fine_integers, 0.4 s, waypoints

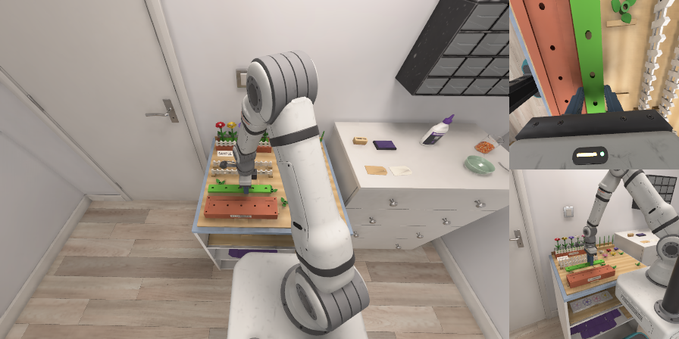R 465 203 91, 0 0 -100, 100 2 0, 37. Base. Head 2 51. Camera -1 153 793, 63 2 -78, 3 -100 0
46480,20315,9134,-21975,-22433,-5,3741,0,0,0,315,8897

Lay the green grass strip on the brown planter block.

44095,19792,8861,-21952,-22422,27,3538,-9,2,-4,285,8881
